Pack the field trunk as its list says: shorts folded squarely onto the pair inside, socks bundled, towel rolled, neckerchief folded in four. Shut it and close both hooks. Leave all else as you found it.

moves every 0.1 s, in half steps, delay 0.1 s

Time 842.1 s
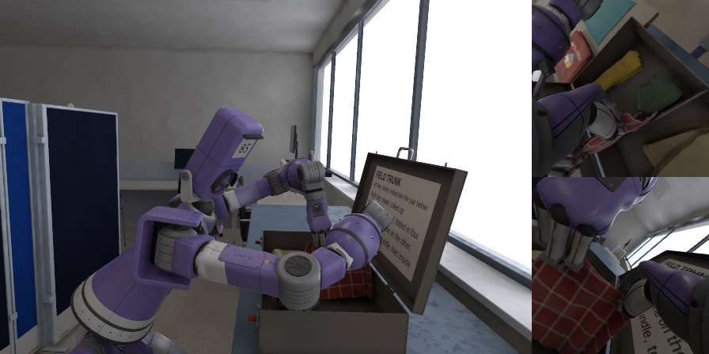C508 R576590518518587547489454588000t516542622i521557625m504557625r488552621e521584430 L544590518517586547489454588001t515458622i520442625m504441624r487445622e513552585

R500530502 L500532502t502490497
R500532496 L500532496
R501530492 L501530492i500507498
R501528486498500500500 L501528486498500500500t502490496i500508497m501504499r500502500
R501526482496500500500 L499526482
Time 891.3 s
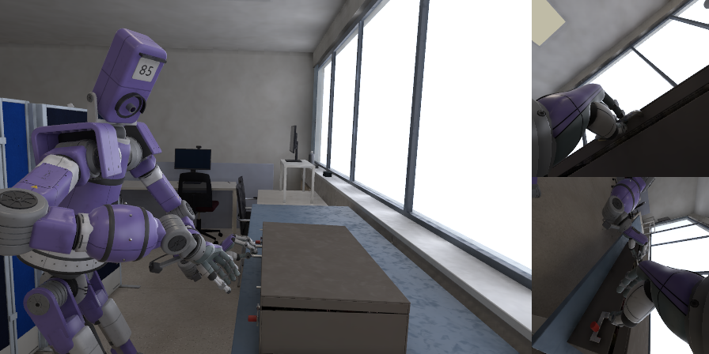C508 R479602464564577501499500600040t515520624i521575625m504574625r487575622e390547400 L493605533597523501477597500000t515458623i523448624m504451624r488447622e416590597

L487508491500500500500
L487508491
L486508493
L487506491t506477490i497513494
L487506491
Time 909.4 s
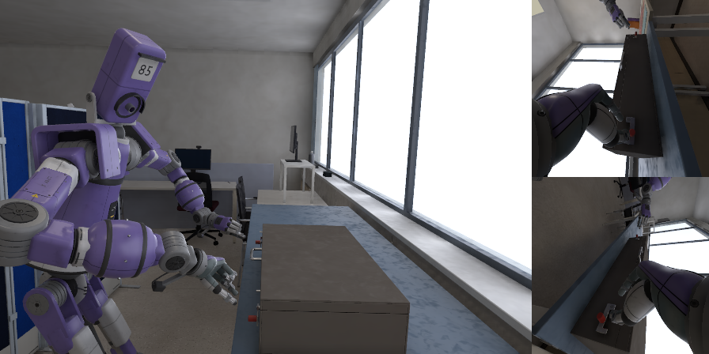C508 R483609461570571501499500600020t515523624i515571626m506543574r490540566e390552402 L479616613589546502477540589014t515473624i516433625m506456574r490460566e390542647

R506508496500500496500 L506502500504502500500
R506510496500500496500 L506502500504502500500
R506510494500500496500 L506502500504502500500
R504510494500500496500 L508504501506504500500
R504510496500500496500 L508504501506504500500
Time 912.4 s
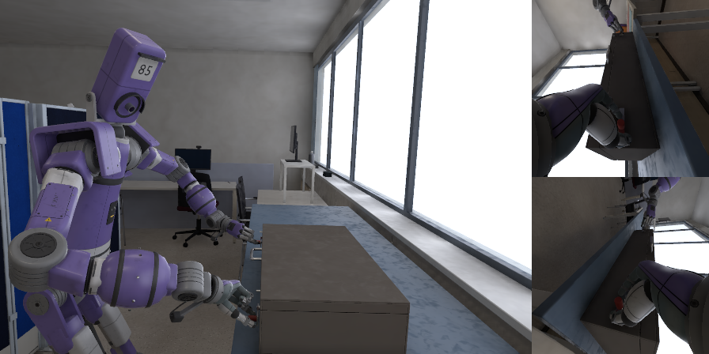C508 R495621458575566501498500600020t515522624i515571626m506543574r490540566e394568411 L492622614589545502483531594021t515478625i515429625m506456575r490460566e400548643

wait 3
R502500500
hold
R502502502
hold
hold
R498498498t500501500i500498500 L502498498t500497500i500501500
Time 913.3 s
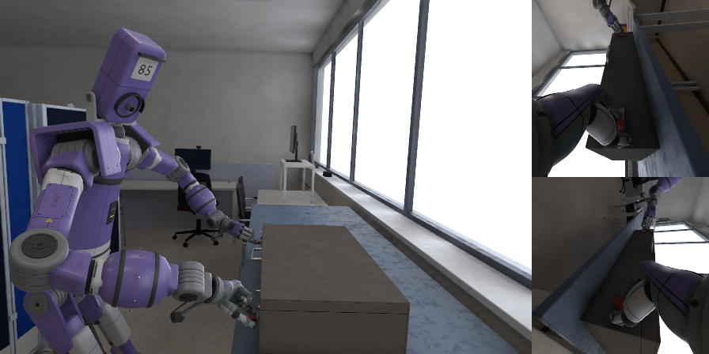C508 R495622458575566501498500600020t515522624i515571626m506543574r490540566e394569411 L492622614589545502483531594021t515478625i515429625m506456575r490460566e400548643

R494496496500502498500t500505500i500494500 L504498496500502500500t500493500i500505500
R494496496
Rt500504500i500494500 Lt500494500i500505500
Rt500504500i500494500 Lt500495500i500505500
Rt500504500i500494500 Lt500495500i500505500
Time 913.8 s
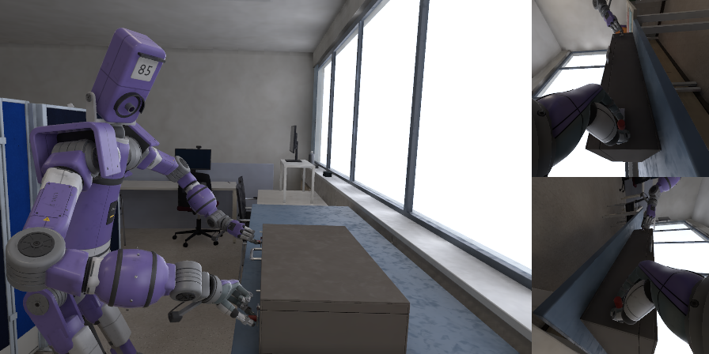C508 R494621457576565501499500600012t515527624i515565626m506543574r490540566e393568410 L493621614589545501484530594011t515471625i515434626m506456574r490460566e401548643

Rt500504500i501494500 Lt499495500i500506500
Rt500504500i501494500 Lt500495500i500501500
Rt500504500i500498499 Lt500494500
Rt500504500 Lt500494499
Rt500504500 Lt500498499i500504499
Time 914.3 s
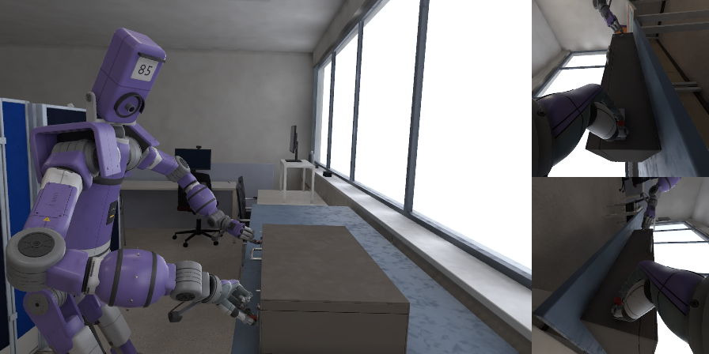C508 R494621458576565501499500600004t515532624i516560626m506543574r490540566e393568410 L493621614589545501484531594003t515464625i515436626m506456575r490460566e401548643

Rt500503499i501492498 Lt500495498i501510498m500500499r500500499
Rt500507498i502487497m500500497r500500498 Lt501490496i502515496m500500497r500500497
Rt501511496i503483495r500500497 Lt501487495i502515495
Rm500500497 Lm500500497r500500497
Rm500500497r500500497 Lm500500497r500500497
Ri502486495m500500497r500500497 Lm500500497
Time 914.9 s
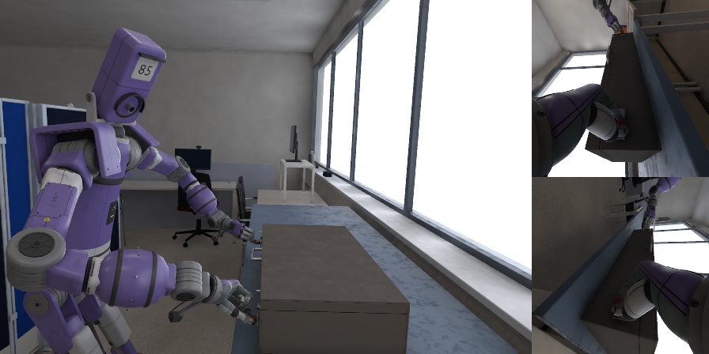C508 R494621458576565501499500600002t516534624i516558626m506544571r490540563e393568410 L493621613589545501484531594001t515463624i515438626m506456571r490460562e401549643

Rm500500497 Lm500500497r500500497
Rm500500497r500500497
Lt501488496m500500497r500499497
Rm500500497r500501497
L498498502
R500498498m500500497 L498496502m500500497r500499499
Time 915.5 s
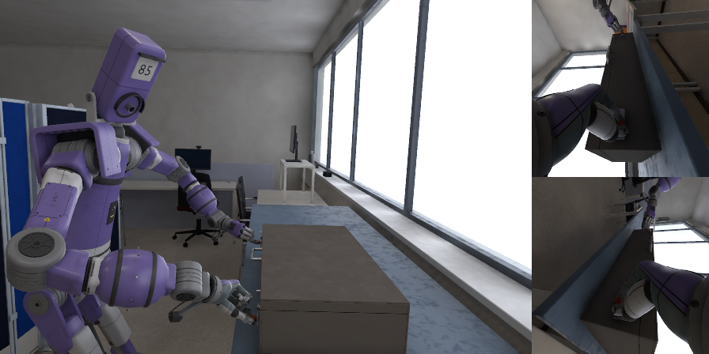C508 R494621458576565501499500600002t516534624i516558626m506544566r490541558e393568410 L493621613589545501484531594001t515463624i515438626m507456567r490459558e401549643

R498496498m500501498r500501499 L500494502
R498492498 L500492502
R500490498 L498490504t502488496m500499498r500499499
R500488498m500500499r500501499 L498490504
R500488498 L500488502
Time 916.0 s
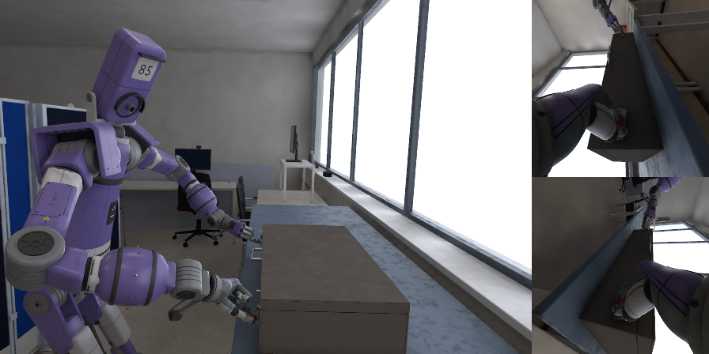C508 R494620457576565501499500600002t515534624i516558626m506545563r490542556e393567410 L493620614589546501484530594001t514463624i515438626m507455563r490458557e400548643

R500488500 L500488502
R500488500 L500486500
R500488500 L500488500
R500488502 L500488500
R500488502 L498488502
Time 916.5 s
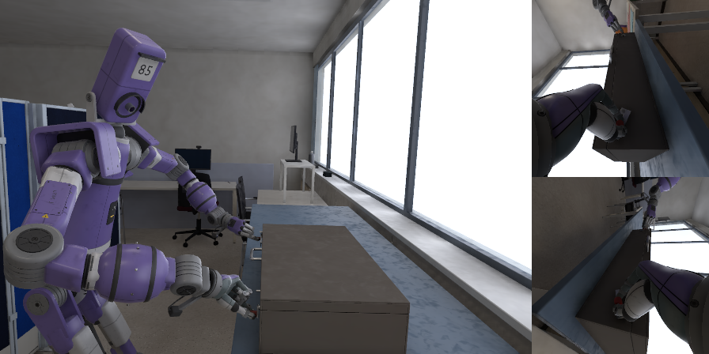C508 R494617457576565501499500600002t514534624i517559626m506545562r490543555e393566409 L493618614589546501484530594000t514462624i515439625m507455562r490457556e399546644

R500488502t504510497 L498488500
R500488504 L498488500
R500488504 L500486500t502491497r500499500
R500490504 L500488500
R498492502 L500490502
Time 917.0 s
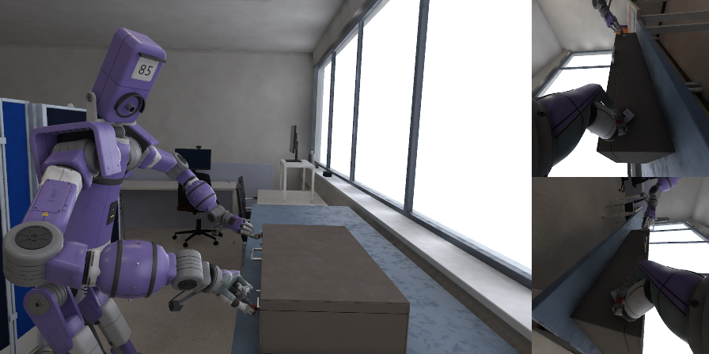C508 R494615458576565501499500600001t516536623i517558626m506545562r490543555e393564408 L493615613589546501484530594000t516459623i515439625m507455562r490457556e398545644

hold
Lt500494498
L498494506i502513496
Rt501507498
hold
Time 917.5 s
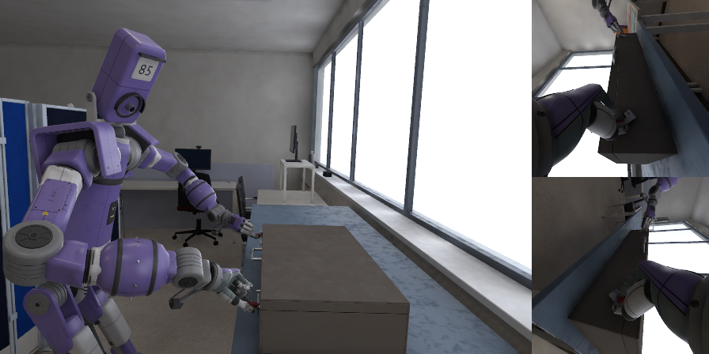C508 R494614459576565501499500600000t517537623i517558626m506545562r490543555e394564408 L493615612589546500484530594000t517458623i516439625m507455562r490457556e398544645

R498494500 L500490504
R498490502 L498488502
R500488504 L498484498
R500486506 L498482498t499495498i502514495
R498486506t500506498 L498482496
R498486506 L500482496
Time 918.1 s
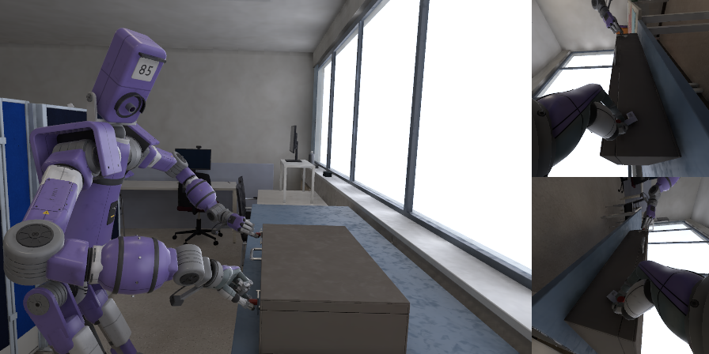C508 R494612460575566501499500600000t517538623i517557626m506545562r490543555e394563408 L493613611589546501484530594000t517458623i516440625m507455562r490457556e397543645

R497486508 L498482496
R497486508 L498482496t500493497i501511496
R497486508e504490496 L498482494
R497486508e504492496 L496482494
R498488506t499505498e504494496 L496484494
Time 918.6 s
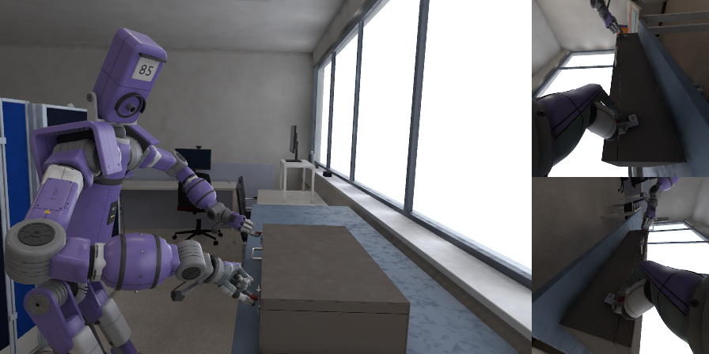C508 R494611462575566500499500600000t517538623i517556625m506545562r490543555e395562407 L493612609589546501483530594000t517457622i517442625m507455562r490457556e397543645

R496490506 L496486496
R496488506 L496486496
R496490506t500506498 L496486496
R496492504
R496492504 L496488498
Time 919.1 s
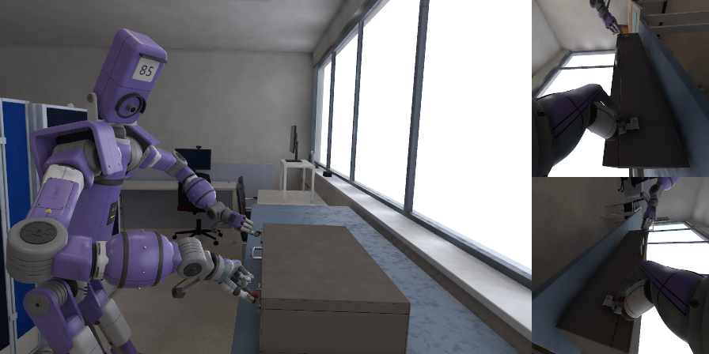C508 R495610464576566500499500600000t517538623i517555625m506545562r490543555e396562407 L493611608589546501483530594000t517457622i517443624m507455562r490457556e397543646

Rt499507498
hold
hold
R496494502 L496492500
R496498502 L496494500
R496500502 L496496498
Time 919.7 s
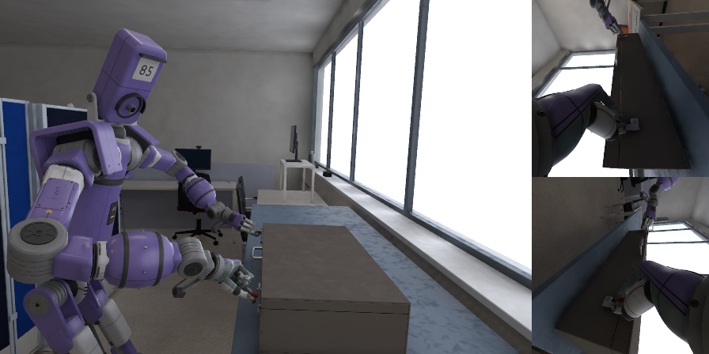C508 R495610464576565500499500600000t518537623i517554625m506545562r490543555e396562407 L493611607589546501483530594000t517458622i517444624m507455562r490457556e397543646

R496500502 L498498498
R496500504 L498498498
R498500506 L498498496
hold
R496500504t498510497i500494498 L498498498
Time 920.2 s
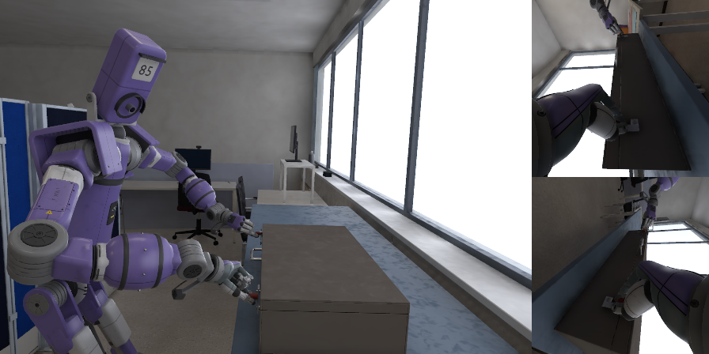C508 R494611464576565500499500600000t518536624i517552624m506545562r490543555e396563408 L493612607589546501483530594000t517458622i517445624m507455562r490457556e397544645

R496500504 L498498498
hold
Li501506498
hold
hold
R500500500500500500500 L500500500
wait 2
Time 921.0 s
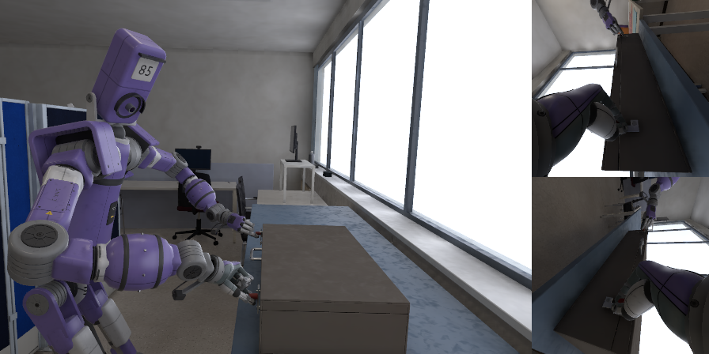C508 R495612465576565501499500600000t517536624i517551624m506545562r490543555e396564408 L493612606589545501484531594000t517458622i517446623m507455562r490457556e397544645

hold
Rt499506498i501497499 Lt499494498i500504498m500500501
R498498502t500501500i500499500 Lt498503500i499497500m500501504r500502503
Rt500499500i500501500 Lt498515502i498487502m500503506r500501505
Rt500499500i500502500 Lt498520502i498482502m499501509r500503508
Rt499499500 Lt499518501m499500507r500502507
Rt499498500i499503500 L498500502t500509500r500501505
Rt498493499i498511500m500499503r500499503 Lm500500502
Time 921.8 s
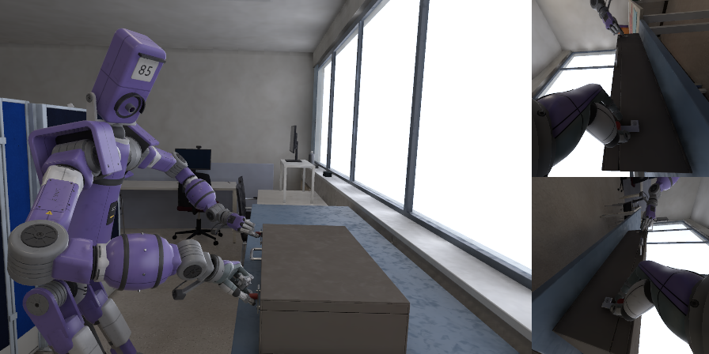C508 R495611465576565501499500600001t518533624i517553624m506545562r490543555e396564408 L493612606589545501484531594017t515476624i515430625m506457571r490460564e398544645

Rt497485500i498517501m500499504r500499505 Lm500500502r500500501
Rt498488500i499515501m500499508r500499506
Rt498494500i499509501m500501505r500499506
Rt499500500i500504500m500500503r500499505
Rm500500502r500499504
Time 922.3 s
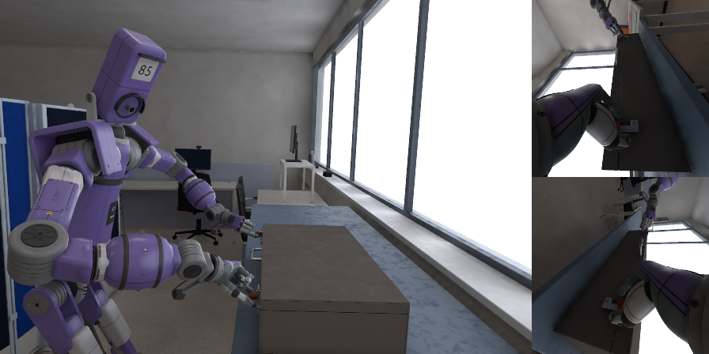C508 R494611465576565501499500600022t516520624i515571625m506544569r490541562e396564408 L493612606589545501484531594022t515479624i515428625m506457574r490460566e397544645

Rm500500502
Rm500500502
Rm500500502
Rm500500502
Rm500500502
hold
Rm500500501
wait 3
R496496500t500496500i500504500 L496496500t500505500i500496500
R490492501500498500500 L490494499
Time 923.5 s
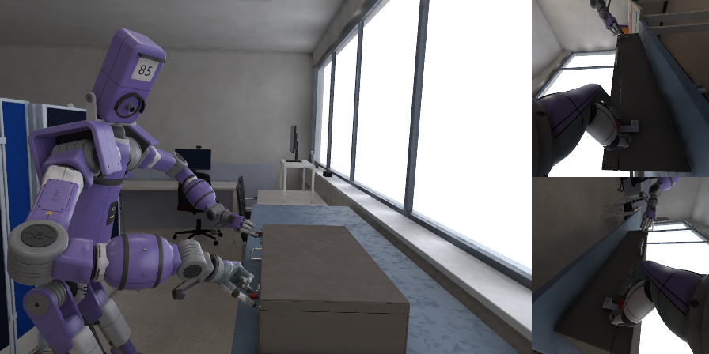C508 R494611465576565500499500600022t515521624i515573625m506543574r490540566e396564408 L493612606589545501484531594022t515479624i515427625m506456574r490460566e397544645

R486488501 L484492499
R484486501 L482490499
R482484501 L478488500
R480484501 L476488500
R480482499 L476486500
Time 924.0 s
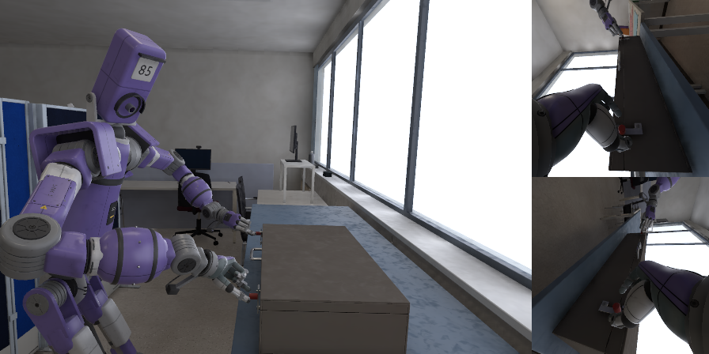C508 R490608465576565501499500600028t515517624i515576625m506544574r490540566e394560405 L488609606589545501484530594028t515483624i515424625m506456574r490460566e394541646

R478482498t500497500i500503500 L476486498t500502500i500497500
R478480498t500492500i500508500 L474486498t500508500i500492500
R480482501t500487500i500513500 L474488498t500513500i500486500
R480482501t500483500i500516500 L476488500t500517500i500483500
R480482501t500482500i500516500 L476488500500500500500t500517500i500486500
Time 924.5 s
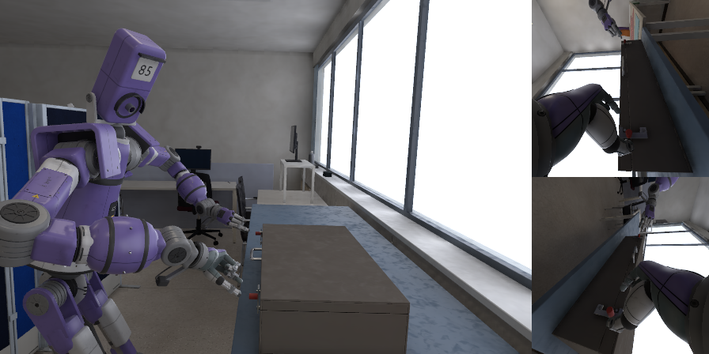C508 R484603465576565501499500600042t515508624i515587625m506544574r490540566e390553402 L482606606589545501484530594043t515493624i515413626m506456574r490460566e388537648

R478480498t500483498i500514499 L476488500t500517499i500485498
R478482500i500510498 L476488498
R478482500 L474486498
R480482501t500498500 L474486500
R480480499 L476488500
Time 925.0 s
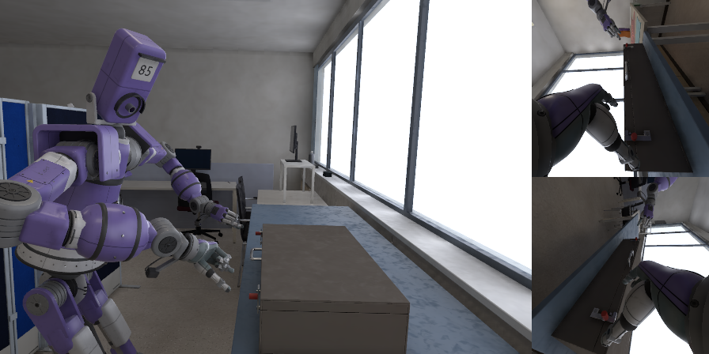C508 R479598465576565501499500600071t515488623i515605624m506544574r490540566e388543399 L475602606589545501483530594071t515512623i515395624m506456574r490460566e383533649

R480482501 L476488500
R482484501 L478490498
R484486501 L482490499
R488490501 L488492499
R492494501 L492496501
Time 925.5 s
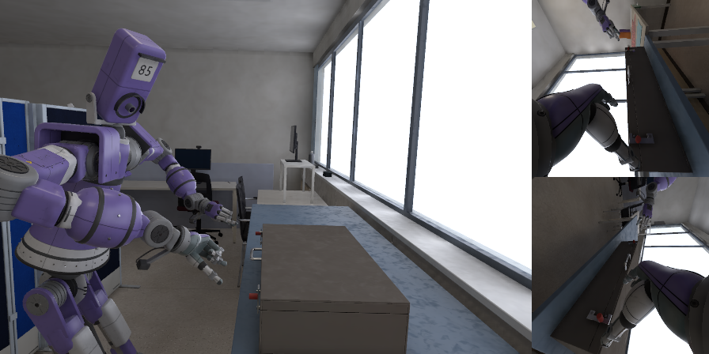C508 R474594465576565501499500600072t515488623i515605624m506544574r490540566e388531397 L469600606589545501483530594072t515512623i515395624m506456574r490460566e379529649

L496498500
R498500500
L500500500
hold
hold
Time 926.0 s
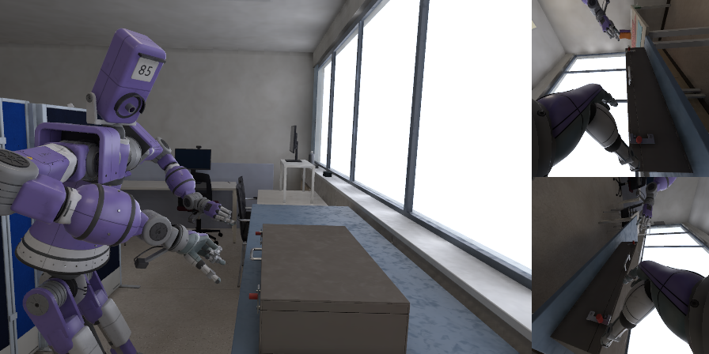C508 R473593465576565501499500600072t515488623i515605624m506544574r490540566e388529397 L468599606589545501483530594072t515512623i515395624m506456574r490460566e378528649

hold
hold
hold
hold
hold
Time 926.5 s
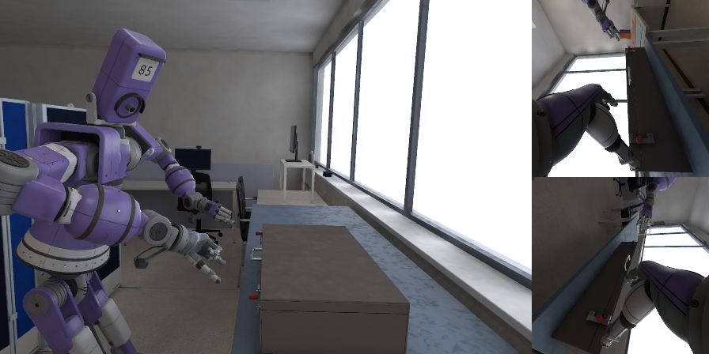C508 R473593465576565501499500600072t515488623i515605624m506544574r490540566e388529397 L468599606589545501483530594072t515512623i515395624m506456574r490460566e378528649

hold
hold
hold
hold
hold
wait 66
done
